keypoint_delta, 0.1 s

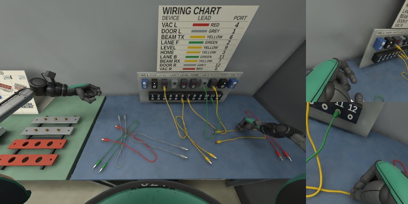R 532 579 323, -24 97 5, 24 1 97, 0, tips 14 42 126, 17 49 125, 7 43 66, -9 40 59, -21 39 53. L -290 378 393, 73 65 -21, -24 -5 -97, 11, tips 17 -28 106, 17 -66 108, 6 -43 74, -10 -40 66, -22 -39 60. Base. Head 0 45. Camera 595, 0 72 70, 100 0 0

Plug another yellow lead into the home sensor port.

R533503502501501504505501503t506540480i507466479m500500498r499501498l500500499 L501500501499500495501500504t500501500i500500500m500500500r500500500l500500500 B500500500 E500499
